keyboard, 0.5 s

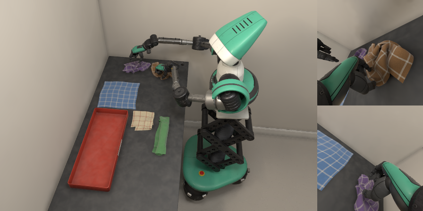R -171 1257 1603, -17 98 1, -98 -17 12, 28, tips 15 17 124, 15 76 126, 6 43 75, -10 40 65, -21 39 59. L 15 1362 1555, -21 98 3, 52 13 -84, 18, tips 14 -26 123, 15 -74 125, 6 -44 74, -10 -40 66, -21 -39 59. Base. Camera 2229, 0 74 68, 100 0 0

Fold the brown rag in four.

L> x1 thumb 0 2 0 index 0 2 1 middle 0 0 -1 ring 0 0 -1
